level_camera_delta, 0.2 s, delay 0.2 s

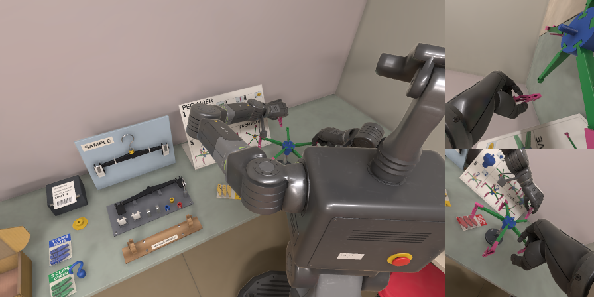R 388 716 762, -7 98 19, -54 -20 81, 19, tips 15 23 124, 15 71 126, 7 44 74, -10 40 66, -22 39 60. L 272 731 1000, 23 73 64, -94 33 -4, 8, tips 16 -30 124, 16 -63 126, 7 -44 66, -10 -42 59, -22 -41 54. Base. Camera 1709, 1 68 73, 100 -1 0

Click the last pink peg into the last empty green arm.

R500500500500500500501t500500500i500500500m500500500r500500500l500500500 L522511483510518530492t501495499i500505499m500500500r500500500l500500500 B500500500
